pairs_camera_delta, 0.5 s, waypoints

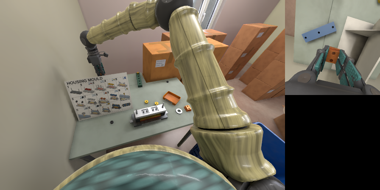R -313 -164 720, 0 69 72, 24 70 -67, 31. Base. Head -13 46. Camera 624, 0 -69 -72

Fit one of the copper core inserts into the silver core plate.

position x=+98 y=-20 z=-95 rotation rx=-0.3 ry=-2.6 rz=-2.6 grip=-9 | base forward=+0 left=+0 turn_left=+0.0
